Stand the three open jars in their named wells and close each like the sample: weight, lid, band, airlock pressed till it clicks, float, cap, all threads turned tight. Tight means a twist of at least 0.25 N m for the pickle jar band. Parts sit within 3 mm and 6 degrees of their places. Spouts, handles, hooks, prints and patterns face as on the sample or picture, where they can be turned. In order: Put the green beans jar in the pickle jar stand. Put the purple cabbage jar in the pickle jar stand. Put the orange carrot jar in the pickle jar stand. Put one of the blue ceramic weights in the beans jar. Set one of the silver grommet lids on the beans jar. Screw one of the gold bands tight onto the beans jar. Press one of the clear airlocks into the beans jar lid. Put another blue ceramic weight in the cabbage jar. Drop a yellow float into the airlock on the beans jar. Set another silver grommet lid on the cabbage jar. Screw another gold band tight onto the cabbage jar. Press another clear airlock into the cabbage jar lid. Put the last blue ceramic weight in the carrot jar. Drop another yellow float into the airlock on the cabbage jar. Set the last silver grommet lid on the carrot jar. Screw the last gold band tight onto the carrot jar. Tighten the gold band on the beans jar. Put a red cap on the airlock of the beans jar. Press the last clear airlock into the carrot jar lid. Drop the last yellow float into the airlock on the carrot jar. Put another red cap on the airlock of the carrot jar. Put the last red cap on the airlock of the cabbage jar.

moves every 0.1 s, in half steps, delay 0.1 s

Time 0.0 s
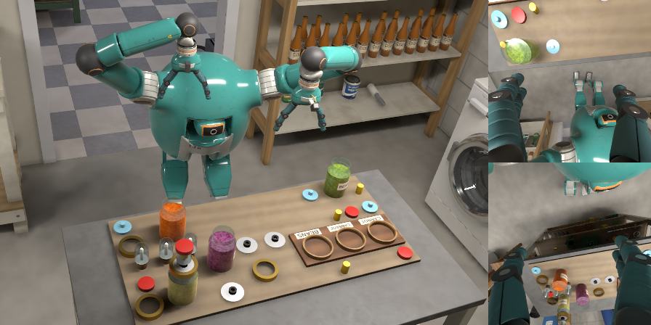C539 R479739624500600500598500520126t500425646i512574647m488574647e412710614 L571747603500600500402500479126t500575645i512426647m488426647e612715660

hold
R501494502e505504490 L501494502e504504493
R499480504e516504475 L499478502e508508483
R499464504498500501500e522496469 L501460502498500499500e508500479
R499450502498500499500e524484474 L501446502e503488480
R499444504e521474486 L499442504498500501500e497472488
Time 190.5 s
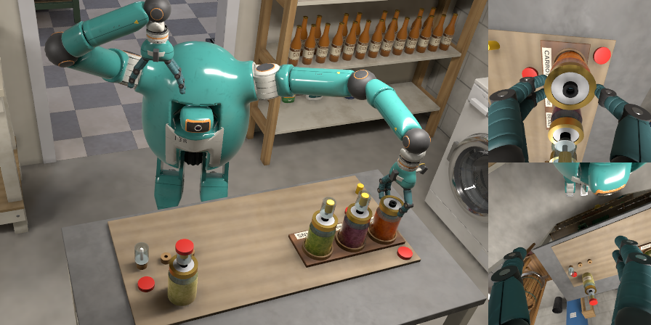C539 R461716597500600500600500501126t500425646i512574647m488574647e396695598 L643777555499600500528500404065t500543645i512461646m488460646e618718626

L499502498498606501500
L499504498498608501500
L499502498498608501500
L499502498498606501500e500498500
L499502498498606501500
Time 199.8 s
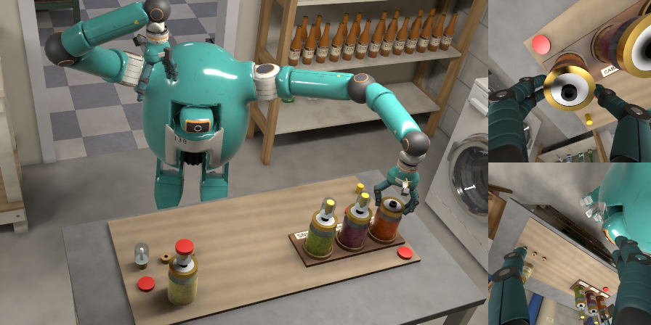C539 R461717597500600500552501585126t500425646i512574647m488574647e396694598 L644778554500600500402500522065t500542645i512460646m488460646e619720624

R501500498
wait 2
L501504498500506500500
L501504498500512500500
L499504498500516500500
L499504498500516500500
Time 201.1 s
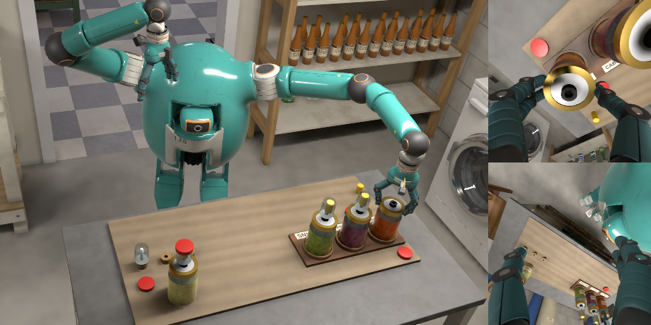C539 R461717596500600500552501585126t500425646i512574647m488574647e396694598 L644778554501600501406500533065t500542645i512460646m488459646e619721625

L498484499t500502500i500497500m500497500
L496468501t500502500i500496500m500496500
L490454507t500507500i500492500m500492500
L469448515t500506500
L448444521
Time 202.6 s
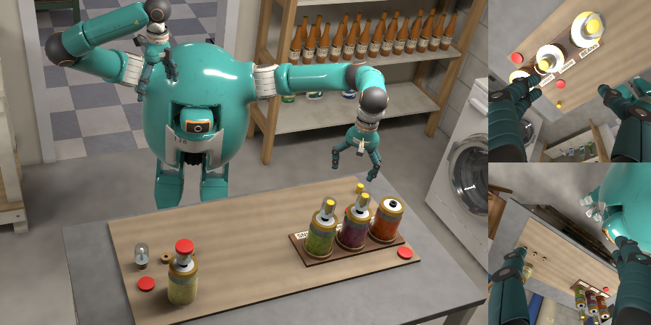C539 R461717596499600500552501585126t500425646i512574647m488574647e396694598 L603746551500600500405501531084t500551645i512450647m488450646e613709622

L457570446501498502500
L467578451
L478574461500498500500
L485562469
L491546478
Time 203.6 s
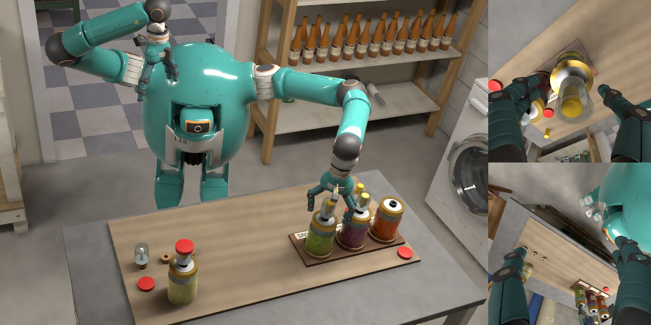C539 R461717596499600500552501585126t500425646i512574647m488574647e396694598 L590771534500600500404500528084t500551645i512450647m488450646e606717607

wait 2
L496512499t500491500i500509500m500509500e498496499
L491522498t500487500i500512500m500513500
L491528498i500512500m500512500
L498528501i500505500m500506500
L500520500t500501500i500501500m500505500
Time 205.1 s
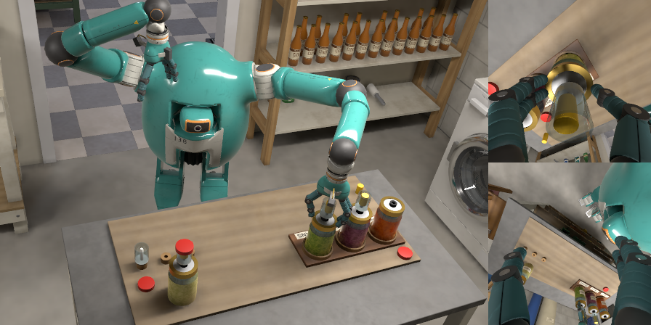C539 R461717596500600500552500585126t500425646i512574647m488574647e396694598 L589775534500600499404501528063t500540645i512460646m488460646e606717607

L501516502502494501500
L500516500502490501500
L500516500502488501500
L500516500502488501500
L500516500502490501500
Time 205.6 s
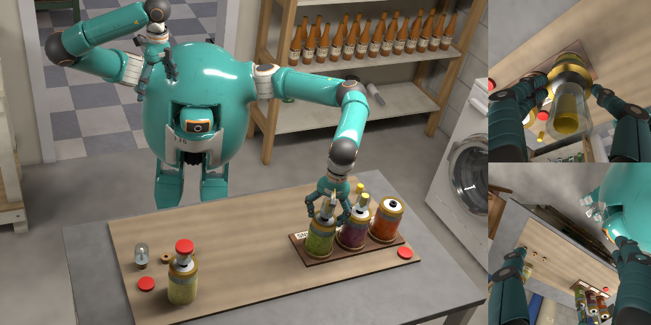C539 R461717597500600500552500585126t500425646i512574647m488574647e396694598 L589775534500600499402501520063t500540645i512460646m488460646e606717607

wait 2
L500514500t500497500i500504500m500504500
L500510500t500499500i500501500m500501500
L500512500t500501500i500499500m500499500
L500514500t500502500i500498500m500498500
L501516502t500503500i500497500m500497500
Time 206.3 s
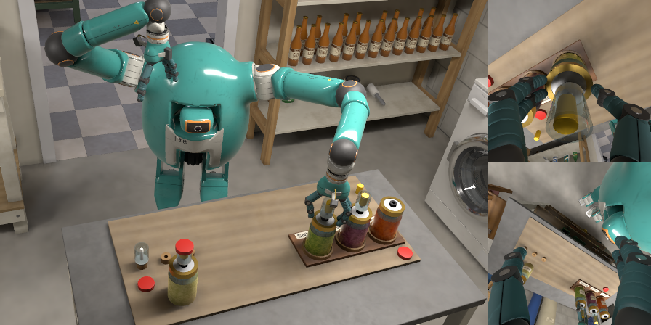C539 R461717596500600500552501585126t500425646i512574647m488574647e396694598 L589776534500600500402500518066t500542645i512459646m488458646e606717607

L501514502t500504500i500496500m500497500
Lt500508500i500492500m500493501
L500502500i500494500
Lt500504500m500497500
Li500499500
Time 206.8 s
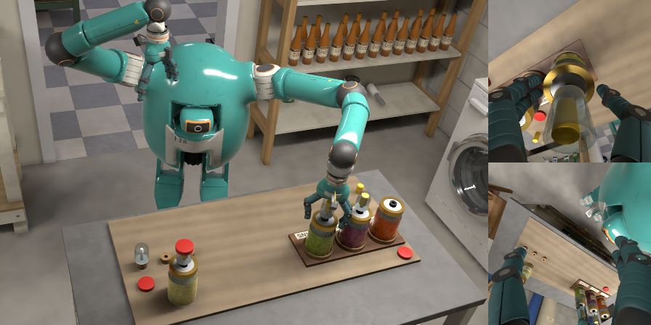C539 R461716596500600500552501585126t500425646i512574647m488574647e396694598 L589778534500600500402500518082t500550645i512451646m488450647e607718607

Lm500501500
hold
L502502499
L502504499
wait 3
Lt500492500i500509500m500509500
L499500502t500488500i500512500m500512500
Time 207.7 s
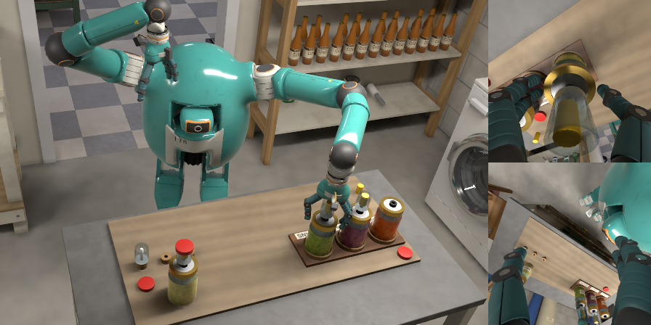C539 R461717596499600500552501585126t500425646i512574647m488574647e396694598 L589778534500600500402500518082t500550645i512451646m488451646e607718607

Li500512500m500512500
L500500500t500503500i500501500m500501500
Lt500492499i500508499m500510499
Lt500478497i500517498m500519498
Lt500467493i500525495m500526495
Lt500469493
Lt500466491i500528494m500530494
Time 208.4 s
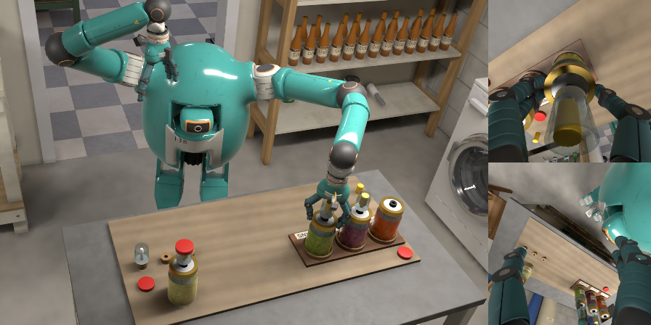C539 R461717596499600500552501585126t500425646i512574647m488574647e396694598 L589778534500600500402500518065t500542645i512460646m488459646e607718607

hold
L500496500
L500494500
L500494500498496501500
L500494500498490501500
L500494500500484500500
L498494501500482500500
L498494501500484500500
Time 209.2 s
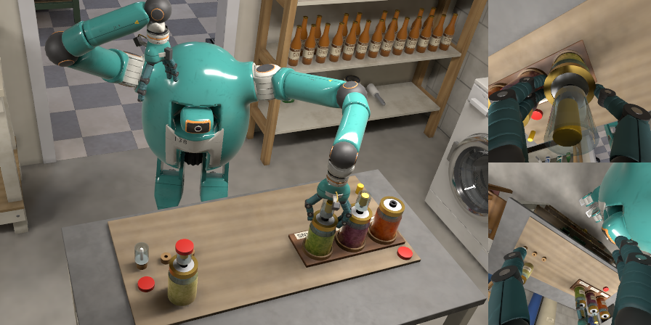C539 R461717596499600500552501585126t500425646i512574647m488574647e396694598 L589778534500600500400500510065t500542645i512461646m488460647e607718607

L500496500500488500500
L500500500
L500502500500498500500
hold
L500500500
hold
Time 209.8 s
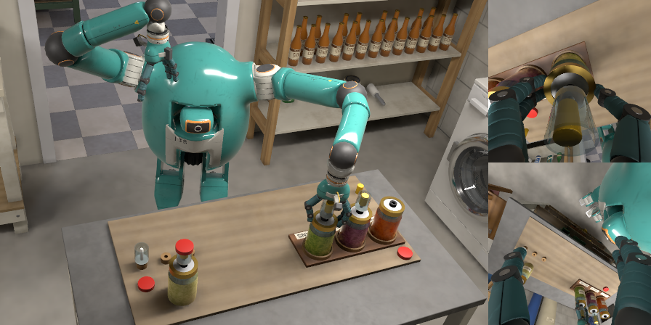C539 R461717596499600500552501585126t500425646i512574647m488574647e396694598 L589778534500600500400500503065t500542645i512461646m488460647e607718607

hold
hold
hold
L498498501
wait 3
L500498500
hold
hold
L500504500
L500510500
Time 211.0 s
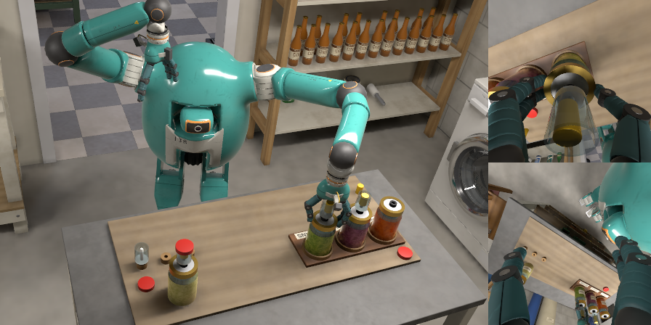C539 R461717596499600500552501585126t500425646i512574647m488574647e396694598 L589778534500600500400500503065t500542645i512461646m488460647e607718607

L500516500
L500520500500502500500
L500522500502506499500
L500522500502508499500
L500520500502510501500
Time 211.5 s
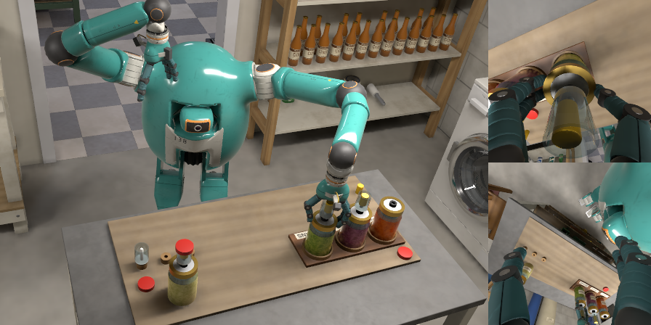C539 R461717597500600500552500585126t500425646i512574647m488574647e396694598 L589778534500600499400500505065t500542645i512460646m488459646e607718607

L501520502502512501500
L501520502502514499500
L501520502502514499500
L500520500502512501500
L502520499502512501500
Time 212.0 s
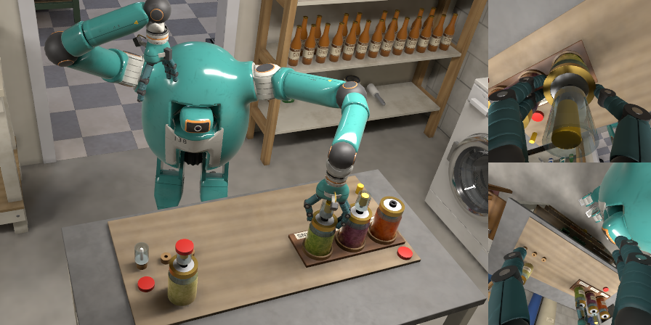C539 R461717596500600500552500585126t500425646i512574647m488574647e396694598 L589778534500600499401500515065t500542645i512460646m488459646e607719607

L501520502502514499500
L501520502502514499500
L500520500502510501500
L501520502502508501500
R501500498 L501502498500500500500
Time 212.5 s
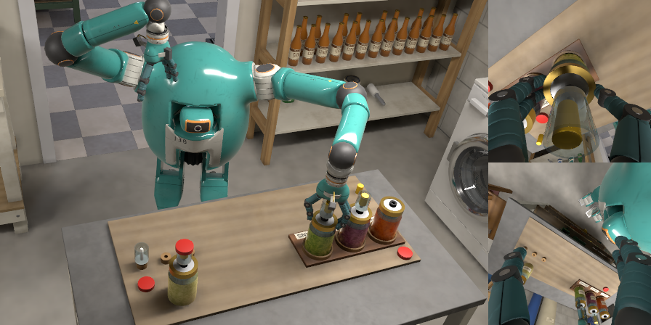C539 R461717597500600500552500585126t500425646i512574647m488574647e396694598 L589778534500600499403500523065t500542645i512460646m488459646e607719607

hold
hold
hold
L500504500
hold
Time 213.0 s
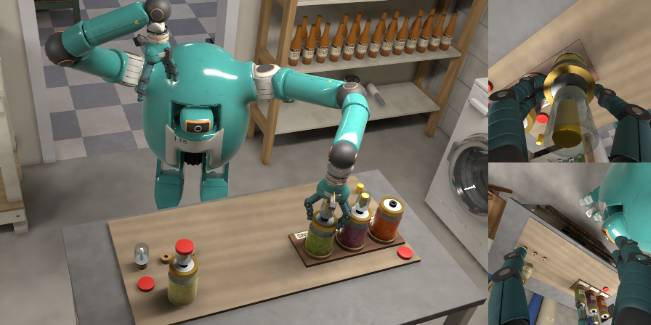C539 R461717596499600500552501585126t500425646i512574647m488574647e396694598 L589778534500600499403500523065t500542645i512461646m488459647e607719607

Lt500478496i500519497m500520497
L499502498t500495500i500505500m500505500
L499502498502500499500t500501500i500499500m500499500
L499500498t500502500i500497500m500497500
L500492500t500503500i500497500m500497500
L500476500t500504500i500494500m500495500
L500458500t500507500i500492500m500493500
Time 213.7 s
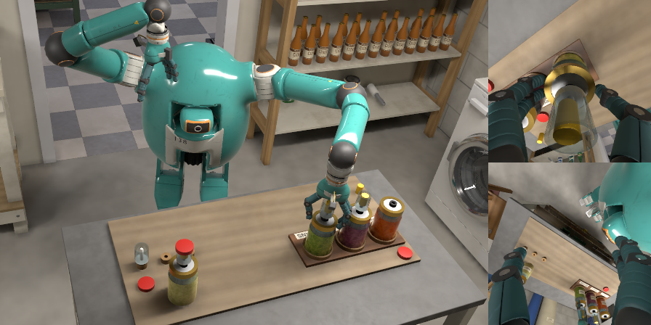C539 R461717596499600500552501585126t500425646i512574647m488574647e396694598 L589776534500600500403500523074t500547645i512456647m488455647e607718607

L498438501t500505500
L498426501m500497500
L500430500
L500444500
L500460500
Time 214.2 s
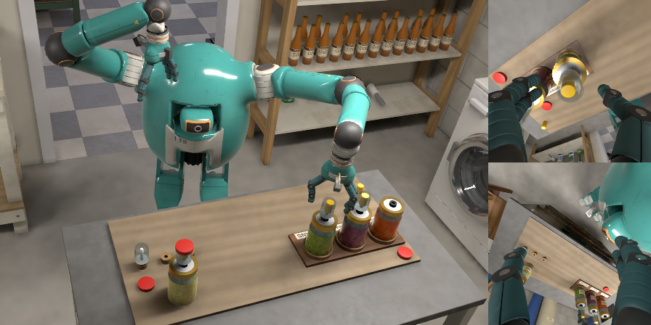C539 R461717596499600500552501585126t500425646i512574647m488574647e396694598 L589760534500600500403500523084t500551645i512450647m488450647e604714606

L500476500
L500490500
L500498500
hold
hold
L500502500501500502500
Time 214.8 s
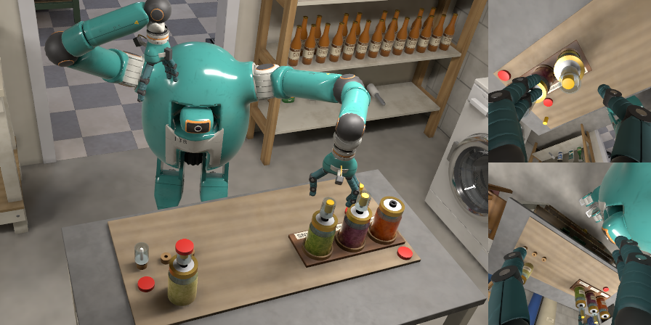C539 R461717596499600500552501585126t500425646i512574647m488574647e396694598 L589755534500600500403500523084t500551645i512450646m488450647e603712606

Lt500496501i500502500m500501500
L493496496500492500500t500493501i500510500m500510500
L479488493500480500500t500494500i500505500
L461482486500466500500t500497500i500505500m500505500
L443480481500456500500i500504500m500503500
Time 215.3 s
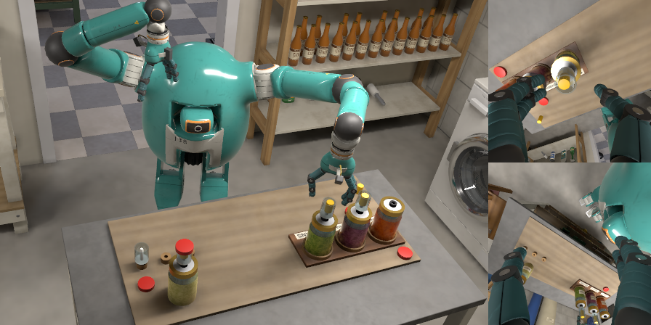C539 R461717596499600500552501585126t500425646i512574647m488574647e396694598 L585753532500600500400500509071t500545646i512456647m488459647e600711604

L424486474500450500500m500502500e453480466
L408490468500448500500t500498500i500503500
L399498467500448500500t500496500
L398508465500448500500t500498500i500502500m500502500
L409514468500448500500t500490499i500509499m500508499
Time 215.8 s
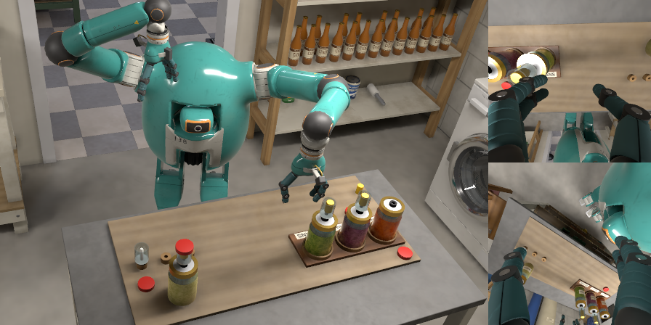C539 R461717596499600500552501585126t500425646i512574647m488574647e396694598 L563751525500600500406500467066t500543646i512460647m488460647e589708596

L424518474500448500500t500498500i500501500m500501500
L445516483500456500500i500498500m500498500
L463514488501466502500
L479510492501478502500
hold
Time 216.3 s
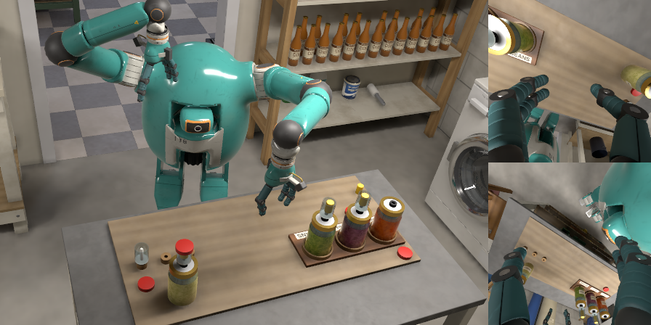C539 R461717596499600500552501586126t500425646i512574647m488574647e396694598 L547755520499600500426500432062t500540646i512461646m488461647e575709588

hold
hold
B500499499
B502496496
B506490491
B510483485
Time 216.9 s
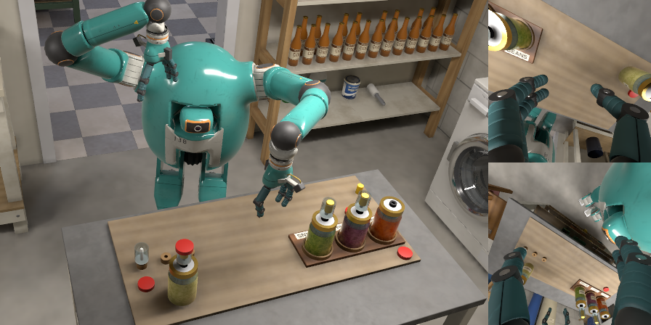C539 R460717596499600500553501585126t500425646i512574647m488574647e393694598 L545755519499600500426499432063t500540646i512461646m488461647e572709586

B513477480
B515472476
B517468472
B518466470
B519465469
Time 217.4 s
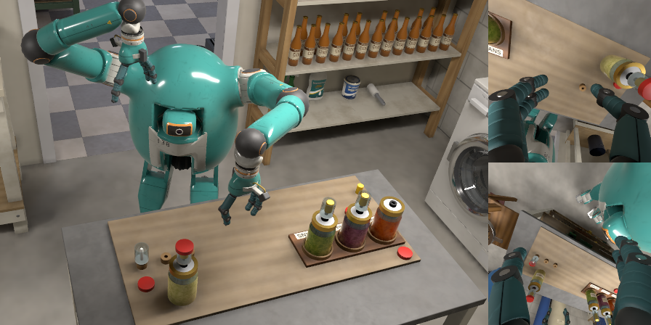C539 R442717592499600500559501581126t500425646i512574647m488574647e377694599 L521755508499600500421499438063t500540646i512461646m488461647e555709574

B519464469
B518465470
B516468472
B515472475
B512477479
